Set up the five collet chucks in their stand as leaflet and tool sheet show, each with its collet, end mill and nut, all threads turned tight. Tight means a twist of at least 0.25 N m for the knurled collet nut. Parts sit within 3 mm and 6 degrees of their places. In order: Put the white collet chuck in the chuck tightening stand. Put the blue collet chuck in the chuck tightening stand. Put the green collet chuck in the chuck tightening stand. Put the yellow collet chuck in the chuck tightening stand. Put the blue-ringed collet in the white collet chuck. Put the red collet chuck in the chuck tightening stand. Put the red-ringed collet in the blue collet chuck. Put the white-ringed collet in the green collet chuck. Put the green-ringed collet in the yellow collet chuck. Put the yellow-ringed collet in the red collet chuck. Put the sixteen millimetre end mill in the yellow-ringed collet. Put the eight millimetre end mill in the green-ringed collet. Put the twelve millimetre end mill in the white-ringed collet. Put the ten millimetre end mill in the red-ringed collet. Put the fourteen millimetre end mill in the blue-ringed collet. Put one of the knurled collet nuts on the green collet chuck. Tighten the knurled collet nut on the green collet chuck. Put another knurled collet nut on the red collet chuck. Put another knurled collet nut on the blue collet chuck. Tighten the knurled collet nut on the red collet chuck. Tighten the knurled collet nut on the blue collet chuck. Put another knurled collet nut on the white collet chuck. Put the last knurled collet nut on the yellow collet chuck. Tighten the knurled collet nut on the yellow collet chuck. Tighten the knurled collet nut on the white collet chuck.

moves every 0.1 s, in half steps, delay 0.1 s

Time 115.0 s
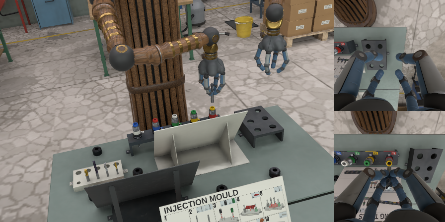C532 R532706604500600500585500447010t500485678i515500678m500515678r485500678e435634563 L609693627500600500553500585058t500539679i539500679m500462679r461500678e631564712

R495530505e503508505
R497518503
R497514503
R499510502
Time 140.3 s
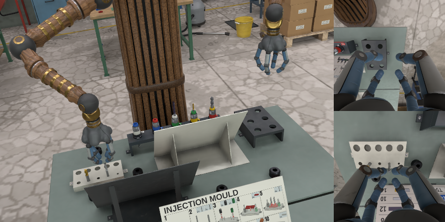C532 R401736530500600500585500447028t500476679i523500679m500524679r476500679e327621589 L609693627500600500553500585058t500539679i539500679m500462679r461500678e631565712

hold
hold
R499522502500510500500t500503500i497500500m500497500r503500500
R499544502500518500500t500503499i496500499m500497499r503500499
R499556502500514500500t500507497i489500495m500490495r510500495
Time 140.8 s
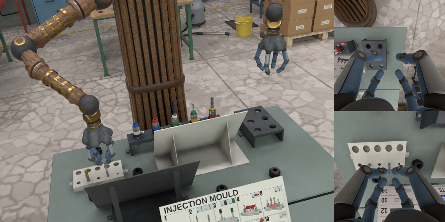C532 R401739530500600501582500443026t500478679i522500679m500523679r478500679e327622589 L609693627500600500553500585058t500539679i539500679m500462679r461500678e631565712

R498558500t500504500i496500500m500496500r504500500e518534498
R500552502t500503501i497500501e517528496
R499542502t500502501i499500502m500500502r500500502e514524499
R499522502498498500500t500504501i496500501m500497501r504500501
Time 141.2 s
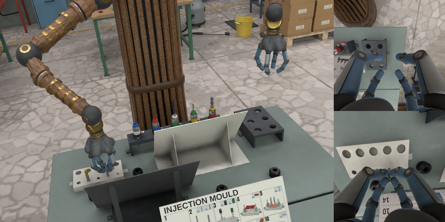C532 R401751530500600501580500440016t500482679i517500679m500518678r482500679e331630589 L609693627500600500553500585058t500539679i539500679m500462679r461500678e631565712

R500506502t500505500i495500500m500496500
Rt500505500i495500500m500495500r505500500
Rt500506500i494500500m500495500r506500500
Rt500501500i499500500m500495500r501500500
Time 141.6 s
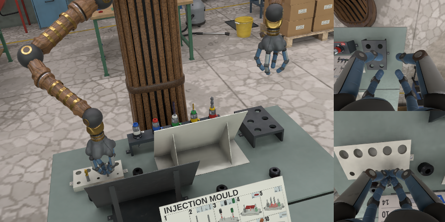C532 R401753530500600500580500440008t500487679i513500680m500515679r486500680e332632589 L609693627500600500553500585058t500539679i539500679m500462679r461500678e631565712

R498498500t500505497i491500495m500493496r508500495
R498494500500502500500t500510493i483500489m500485490r516500490
R499484502t500515490i477500485m500480486r522500485
R499458502i479500486r521500486
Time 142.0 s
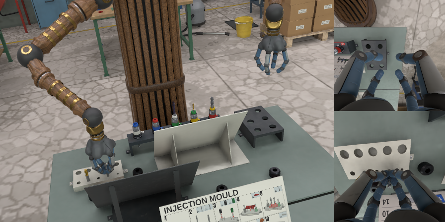C532 R401752530500600500580500440005t500489679i511500679m500513679r487500679e331632589 L609693627500600500553500585058t500539679i539500679m500462679r461500678e631565712

R501432504
R512414516t500513492r520500487e483452496
R529410532e486452493
R549420550e494464491
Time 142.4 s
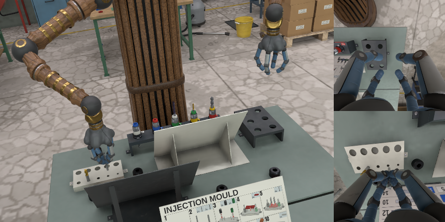C532 R403737532500600500580500439004t500489678i511499679m500513678r487500679e328625590 L609693627500600500553500585058t500539679i539500679m500462679r461500678e631565712

R563438565e505480486
R572450573e512490483
R575458576e519498479
R575460576e525502475
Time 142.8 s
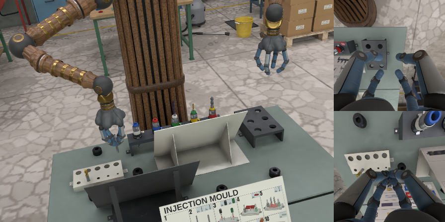C532 R417724546500600499580500439004t500489678i511499679m500513678r487500679e327619588 L609693627500600500553500585058t500539679i539500679m500462679r461500678e631565712

R574460574e530506472
R574460574e537508468
R575460576e543510465
R573460577e549512463
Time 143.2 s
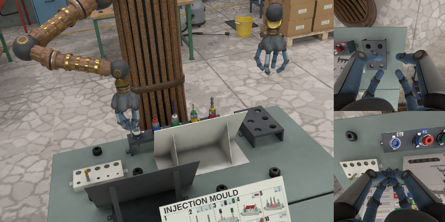C532 R434715562500600499580500439004t500489678i511499679m500513678r487500679e333620582 L609693627500600500553500585058t500539679i539500679m500462679r461500678e631565712

R573460577e556512459
R572460575
R569462570
R553470557
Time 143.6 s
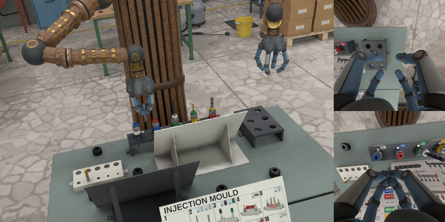C532 R450706578500600499580500439004t500489678i511499679m500513678r487500679e345622574 L609693627500600500553500585058t500539679i539500679m500462679r461500678e631565712

R537478542
R521486528
R510492516
R502496508
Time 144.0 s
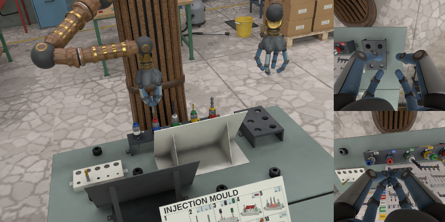C532 R459702586500600499580500439004t500489678i511499679m500513678r487500679e356625568 L609693627500600500553500585058t500539679i539500679m500462679r461500678e631565712

R499498502
hold
hold
R497520505
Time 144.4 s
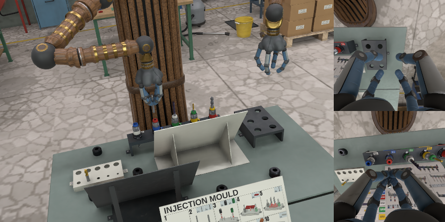C532 R459702586500600500580500439004t500489678i511499679m500513678r487500679e357625568 L609693627500600500553500585058t500539679i539500679m500462679r461500678e631565712

R498542509i480501486m499481487
R498546509e503520505
R498540507e503514503
R497530505
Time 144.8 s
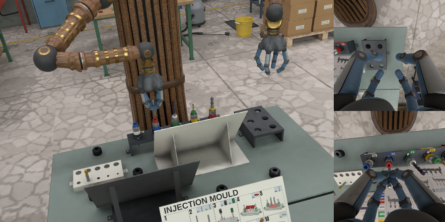C532 R459710588500600500580500440004t500489678i511500678m500513678r488500678e357629569 L609693627500600500553500585058t500539679i539500679m500462679r461500678e631565712

R497520505
R497514503
R497510503
R496510501
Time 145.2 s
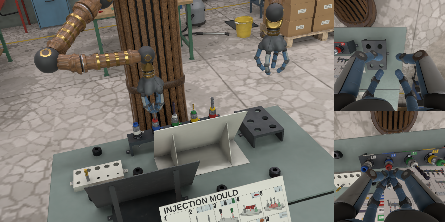C532 R459714588500600500580500440004t500489678i511500678m500513678r488500678e357631570 L609693627500600500553500585058t500539679i539500679m500462679r461500678e631565712

hold
hold
R499498502
R497490505
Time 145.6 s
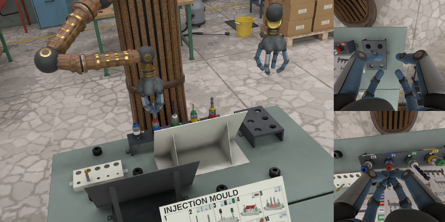C532 R459714588500600500580500439004t500489678i511500678m500513677r488500678e357631570 L609693627500600500553500585058t500539679i539500679m500462679r461500678e631565712

R497494505
R497502503
R497510503
R497510503
